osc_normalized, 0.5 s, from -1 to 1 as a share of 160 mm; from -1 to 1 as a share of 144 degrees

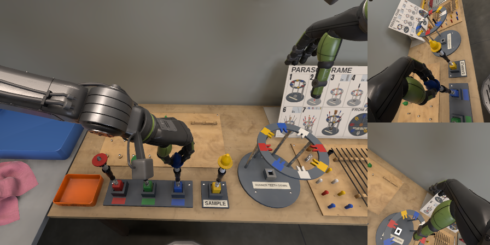R 422 -253 412, 0 0 -100, 100 0 0, 96, tips 15 -12 123, 21 106 124, 4 106 125, -13 107 122, -28 104 102. L 325 18 236, 0 1 -100, -44 90 1, 17, tips 16 -31 124, 24 -63 125, 6 -63 125, -10 -40 60, -21 -40 54. Base. Head 0 49. Camera 100 -1 626, 66 0 -75, 0 -100 0

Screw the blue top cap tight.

[0.002, 0.001, -0.001, 0.000, 0.000, 0.000, -1.00, 0.000, 0.000, 0.000, 0.000, 0.000, 0.000, 0.000, 0.000, 0.000, 0.000, 0.000, 0.000, 0.000, 0.000, 0.000, 0.006, -0.002, 0.003, -0.001, 0.000, -0.262, 0.97, 0.000, 0.000, 0.000, 0.000, 0.000, 0.000, 0.000, 0.000, 0.000, 0.001, -0.005, -0.016, -0.002, -0.005, -0.008, 0.000, 0.000, 0.000, 0.000, 0.000]
